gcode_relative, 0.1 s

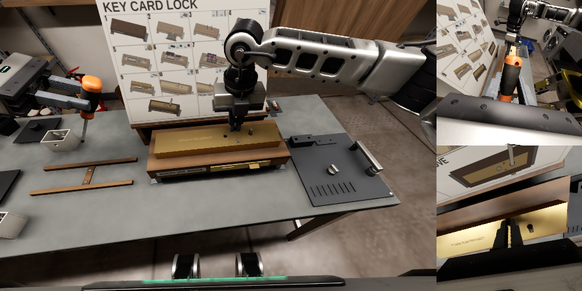R 436 -54 129, 0 0 -100, 5 -100 0, 7. L 398 251 258, 9 -92 -39, -100 -10 0, 33. Base. Head -1 53. Camera 114 -1 469, 60 -1 -80, -2 -100 0

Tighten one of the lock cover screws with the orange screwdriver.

T1 G91 G1 X0.0 Y0.0 Z0.0 A0.0 B0.0 C0.0 S0.3
T2 G91 G1 X-2.1 Y-12.1 Z5.8 A-3.9 B-0.5 C-1.0 S23.4
